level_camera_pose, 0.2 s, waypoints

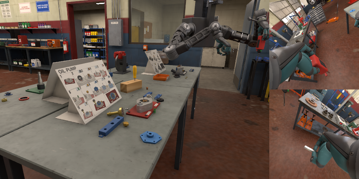R 670 131 1339, -8 99 6, 77 11 -62, 0, tips 18 35 106, 19 56 108, 6 45 63, -10 43 56. L 1020 2 1448, 0 100 0, -1 0 100, 36, tips 15 -21 124, 22 -71 125, 4 -72 125, -12 -64 121. Base. Camera 1237, 0 29 96, 100 -1 0
R668533585492599506577511438000t500500500i500500500m500500500r500500500 L755501612500600500499500600036t500500500i500500500m500500500r500500500 B500500500

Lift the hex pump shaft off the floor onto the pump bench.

Rt500505498i500495497 L755500612500600500499500600021t504461485i498525491m500514496r500501500 B501500495
